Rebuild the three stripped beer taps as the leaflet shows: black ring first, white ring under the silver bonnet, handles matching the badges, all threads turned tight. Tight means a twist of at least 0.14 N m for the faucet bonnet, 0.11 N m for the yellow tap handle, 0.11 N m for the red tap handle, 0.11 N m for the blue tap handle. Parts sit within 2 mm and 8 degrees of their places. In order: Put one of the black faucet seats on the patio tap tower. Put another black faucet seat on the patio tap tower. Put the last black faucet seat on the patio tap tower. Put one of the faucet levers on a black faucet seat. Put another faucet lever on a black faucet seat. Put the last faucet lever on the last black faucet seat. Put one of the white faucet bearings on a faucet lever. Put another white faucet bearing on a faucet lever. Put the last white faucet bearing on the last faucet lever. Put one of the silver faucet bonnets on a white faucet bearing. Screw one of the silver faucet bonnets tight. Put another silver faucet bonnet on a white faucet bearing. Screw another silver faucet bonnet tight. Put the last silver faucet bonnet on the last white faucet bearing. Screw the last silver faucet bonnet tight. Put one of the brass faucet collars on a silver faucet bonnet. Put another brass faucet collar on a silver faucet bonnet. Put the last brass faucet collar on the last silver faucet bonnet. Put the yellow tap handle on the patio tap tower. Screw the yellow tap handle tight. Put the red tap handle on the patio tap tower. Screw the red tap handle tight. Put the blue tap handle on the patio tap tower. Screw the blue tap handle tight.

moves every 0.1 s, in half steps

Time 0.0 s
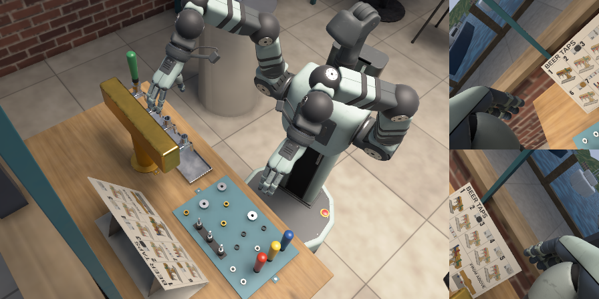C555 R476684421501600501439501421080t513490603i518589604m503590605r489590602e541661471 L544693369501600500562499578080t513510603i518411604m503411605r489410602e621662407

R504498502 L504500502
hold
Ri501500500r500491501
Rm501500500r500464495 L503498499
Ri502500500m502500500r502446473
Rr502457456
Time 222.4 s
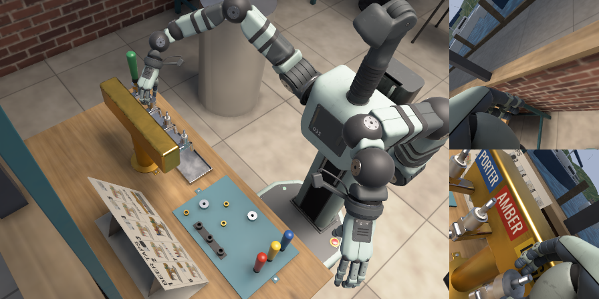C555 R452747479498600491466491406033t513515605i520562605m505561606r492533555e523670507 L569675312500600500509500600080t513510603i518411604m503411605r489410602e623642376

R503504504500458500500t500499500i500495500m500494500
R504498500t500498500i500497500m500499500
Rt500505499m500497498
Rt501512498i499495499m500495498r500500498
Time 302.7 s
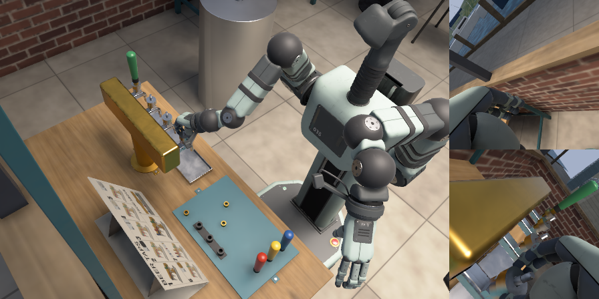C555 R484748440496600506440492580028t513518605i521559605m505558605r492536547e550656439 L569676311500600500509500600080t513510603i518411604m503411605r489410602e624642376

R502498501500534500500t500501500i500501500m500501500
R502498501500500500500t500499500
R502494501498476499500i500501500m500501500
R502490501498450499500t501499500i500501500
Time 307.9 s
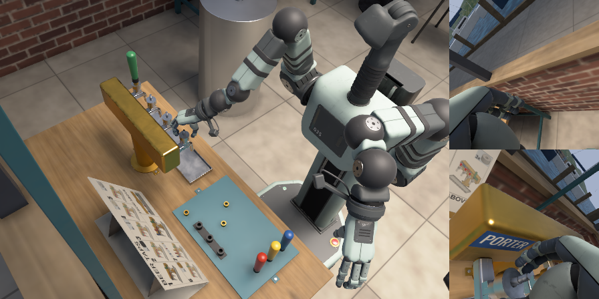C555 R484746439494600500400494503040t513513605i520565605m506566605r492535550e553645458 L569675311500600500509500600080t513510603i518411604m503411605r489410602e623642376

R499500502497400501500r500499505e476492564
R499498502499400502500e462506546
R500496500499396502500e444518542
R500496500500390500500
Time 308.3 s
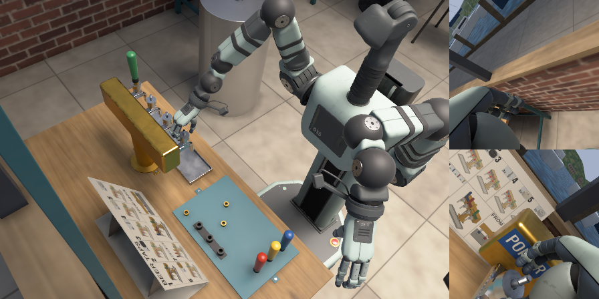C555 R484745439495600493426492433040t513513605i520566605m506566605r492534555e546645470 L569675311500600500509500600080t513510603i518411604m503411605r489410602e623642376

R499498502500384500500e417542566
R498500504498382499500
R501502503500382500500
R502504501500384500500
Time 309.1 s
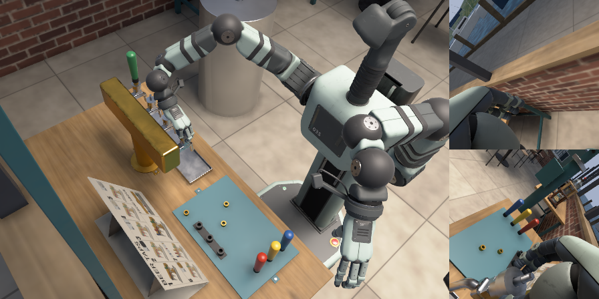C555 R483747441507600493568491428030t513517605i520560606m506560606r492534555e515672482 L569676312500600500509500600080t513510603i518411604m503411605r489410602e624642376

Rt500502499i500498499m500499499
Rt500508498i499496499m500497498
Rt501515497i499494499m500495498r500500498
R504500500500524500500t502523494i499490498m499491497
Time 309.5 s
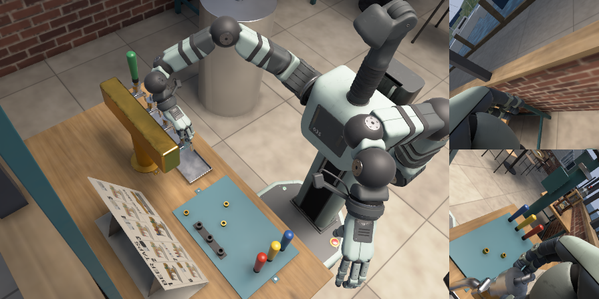C555 R484747441507600494571491430029t512517604i520559605m506559605r492534555e514673482 L569675312500600500509500600080t513510603i518411604m503411605r489410602e624642376

R504498500500566500500t503532489i498485496m499486495r500500497e538444503
R506498501500598500500t504532488i498484495m499485494
R506498501502610501500r500500498
R504498500502614501500t506532488r500500498
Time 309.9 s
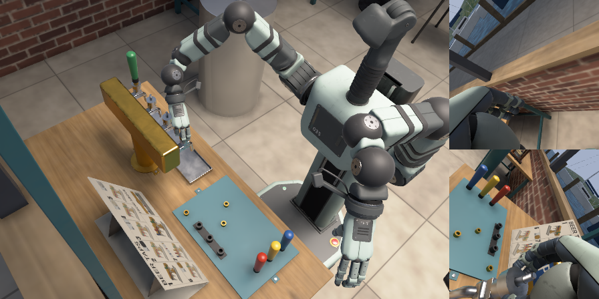C555 R484748440503600491514491401026t510519604i521558605m505558605r492534552e526659482 L569675312500600500509500600080t513510603i518411604m503411605r489410602e624642376

R503498499502616501500r500500498
R503498499500616500500
R505498498500612500500r500500498
R505498498502606501500
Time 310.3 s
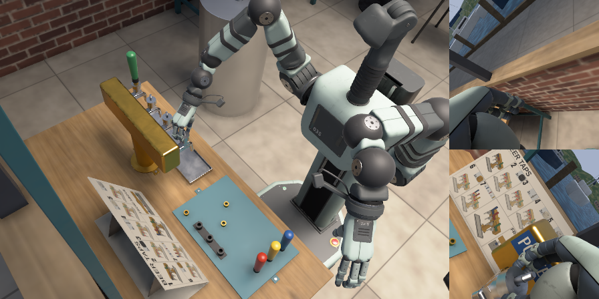C555 R484748440496600492434492425026t511519604i521558605m505558605r492534550e541647473 L569675312500600500509500600080t513510603i518411604m503411605r489410602e623642376

R504498497501598503500
R504500497499592502500t506531488i497484495r500501499e569504389
R504500497500592500500e549510422
R503500499500598500500e525514443
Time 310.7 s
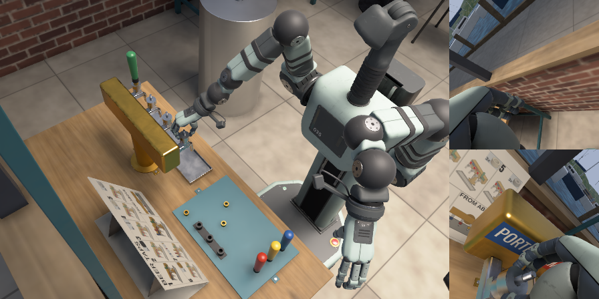C555 R484748440493600498401493487026t512519604i520559605m505558605r492534548e556646452 L569676311500600500509500600080t513510603i518411604m503411605r489410602e623642376

R501500498502604501500e500522453
R501498498502610501500r499501499e471532459
R501498498499612502500t502517496i499491498m500493498r500501500e458542458
R501498498499610502500t499500500i501500500m500500501r500499500
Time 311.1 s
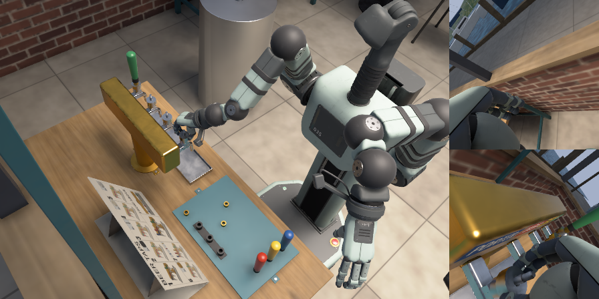C555 R484748440495600505423493563027t513519605i520559605m505558605r491535547e552652443 L569675311500600500509500600080t513510603i518411604m503411605r489410602e623642376

R501498498500586500500i500501500m500501500r501499501
R502500501500544500500t501500500
R502498501500504500500t502500500i499501500m500500499
R504494502500478500500t502499500i500501500m500500499
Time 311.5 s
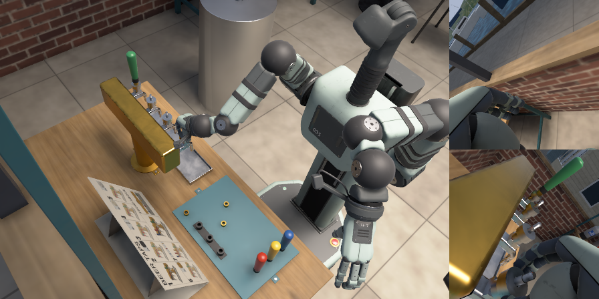C555 R484748440497600507451493587031t512517605i520561605m505560605r492534548e548658438 L569676311500600500509500600080t513510603i518411604m503411605r489410602e624642376

R504492502500454500500t501496500i500505500m500504500
R501490503498430499500t501494499i500507500m500508500r499500503
R501490503498410499500t500496500r499499505
R501494503500396500500t500499500i500501500m500502500
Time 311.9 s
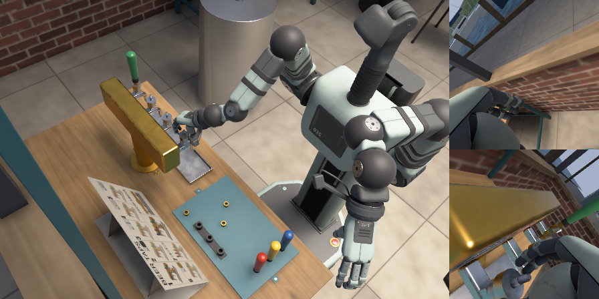C555 R484746439494600504416493553042t513512604i520567606m505567605r492534551e553650446 L569676311500600500509500600080t513510603i518411604m503411605r489410602e624642376

R501498503500392500500r500500504
R501500503498394499500e478474600
R499500502498398499500t500501500r500500502e479486581
R499500502499400502500e474498558
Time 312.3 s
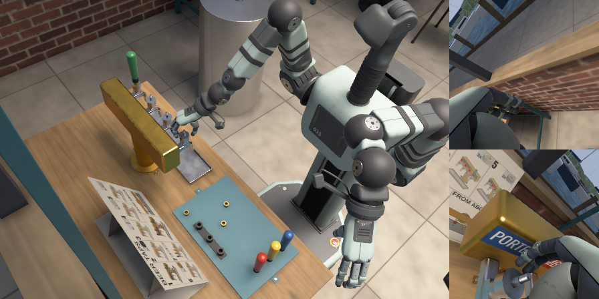C555 R484746439494600498401494486041t513512605i520566606m505566605r492534555e551644465 L569675312500600500509500600080t513510603i518411604m503411605r489410602e623642376

R500498500499400502500e458512540
R500496500500394500500e438524545
R500496500500386500500
R499500502500382500500
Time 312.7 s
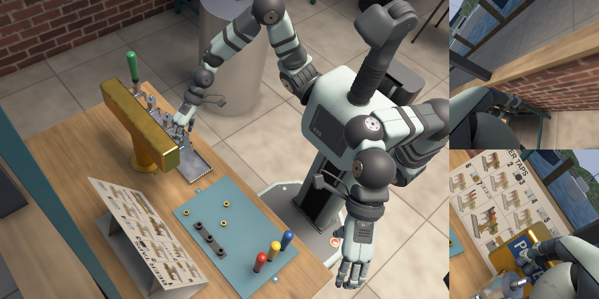C555 R484745439496600493440492421040t513513605i520566606m505566605r492534555e540648477 L569676311500600500509500600080t513510603i518411604m503411605r489410602e623642376

R498500504500382500500
R501502503498384499500
R503504499498386499500t500501500i500498500m501499500
R504508500500394500500t500505500i500494500m501495500
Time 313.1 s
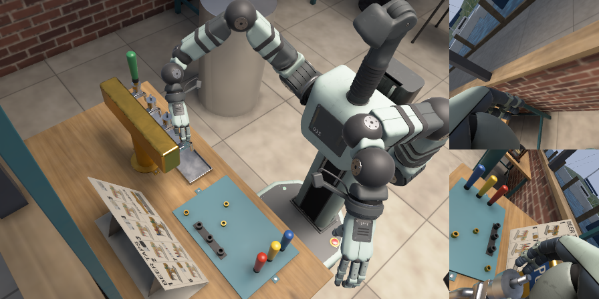C555 R484746440504599491534490406040t513513605i520566606m505566605r492534555e522662483 L569675312500600500509500600080t513510603i518411604m503411605r489410602e623642376

R504510502500410500500t500508500i500491500m500492500
R504506502500446500500t500511500i500494500m500490500
Rt500499500i499494500m500495500
R506498501502498501500t499504499i499495499m500498499
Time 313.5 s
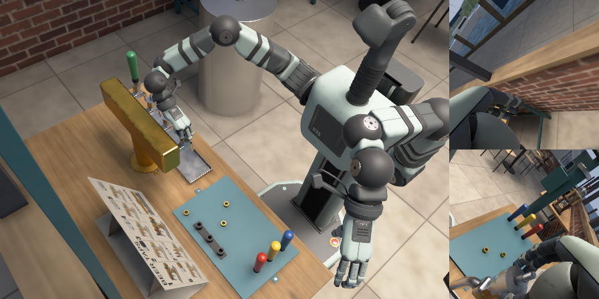C555 R483748441507600493570490430030t513517605i521560606m505559606r492534555e514673483 L569675312500600500509500600080t513510603i518411604m503411605r489410602e624642376

R504498500t500516496i498490498m500493497r500500498
R502498501500500500500t502529491i498486496m499488495
Rt503532488i498484495m499486494r500500497
R504498500500504500500t503532488i498482494m500485494
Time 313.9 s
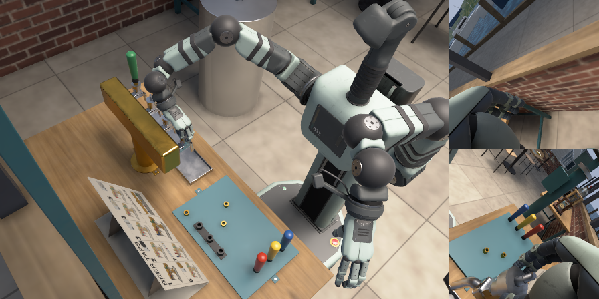C555 R483748441507600494571491430026t513519604i520558606m504558605r492534553e514673483 L569675312500600500509500600080t513510603i518411604m503411605r489410602e624642376

R505498498500524500500r500500498
R504498500500552500500r500500498
R504498500500582500500t504531488r500500498
R504498500502604501500e562428506
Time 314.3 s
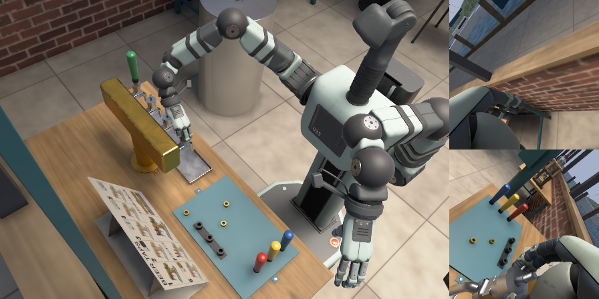C555 R484748440505600492540490409026t511519604i521558606m506558605r492534551e521664483 L569675312500600500509500600080t513510603i518411604m503411605r489410602e624642376

R504498500502614501500t505531488m499485494r500501498
R504498500500616500500
R503498499500616500500
R503498499502614501500t506531488r500501498
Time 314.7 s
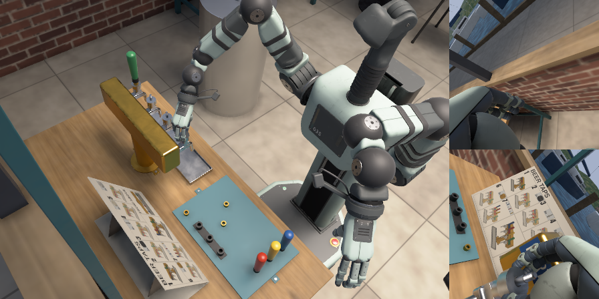C555 R484748440498600491456491411026t511519604i521558606m505558605r492535549e536650480 L569675312500600500509500600080t513510603i518411604m503411605r489410602e623642376

R503498499501604503500
R503498499501594503500
R503498499500590500500
R503500499500588500500e557510401
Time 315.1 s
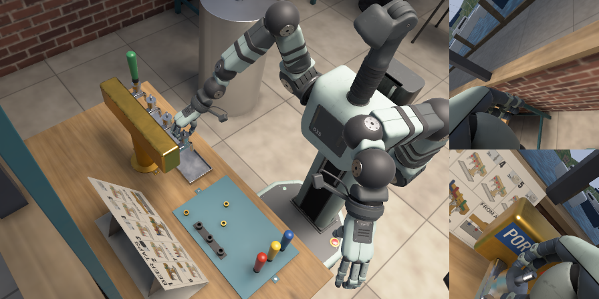C555 R484748440494600496407493464026t512519604i521558606m505558605r492535547e552646458 L569676311500600500509500600080t513510603i518411604m503411605r489410602e623642376

R503500499499590502500e532512440
R502498501499598502500e514520449
R500498500500608500500t506531488r500501500e489528450
R500498500500616500500e468538451
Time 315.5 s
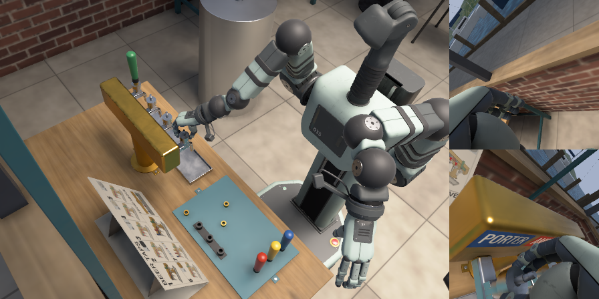C555 R484748440494600503407494536026t513519604i521558606m505558605r491536547e555649446 L569675311500600500509500600080t513510603i518411604m503411605r489410602e623642376

R500498500499616502500t505528490i497484495m500486495
R500498500499602502500t502513497i498493498m500494498
R500498500499580502500t499500500i500501500m499500500r500499500
R502498501500552500500t500499500m500501500
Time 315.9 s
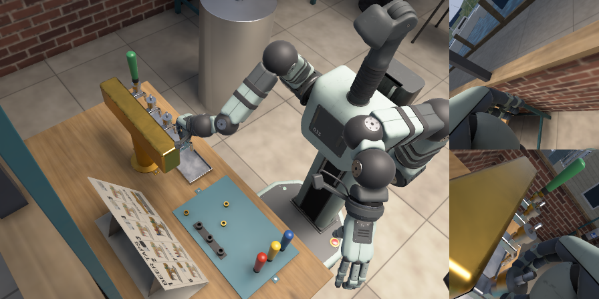C555 R484748440498600507457493590028t512518605i521559606m505559605r492536547e548659437 L569676311500600500509500600080t513510603i518411604m503411605r489410602e624642376

R501498503500522500500
R503496504500496500500t501499500i499500500
R504494502500474500500t501499500i500501500m500501500
R501490503500444500500t501495499i500505499m500505499r500500501
